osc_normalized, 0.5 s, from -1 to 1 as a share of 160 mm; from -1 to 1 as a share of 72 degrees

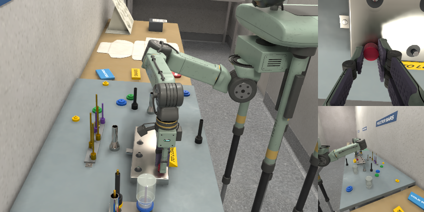R 616 292 52, 0 0 -100, -17 -99 0, 22. Base. Camera 883 1099 715, -25 -85 -47, -97 24 7

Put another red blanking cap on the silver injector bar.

[0.002, -0.003, -0.001, 0.001, 0.002, -0.787, 1.00, 0.000, 0.000, 0.000]
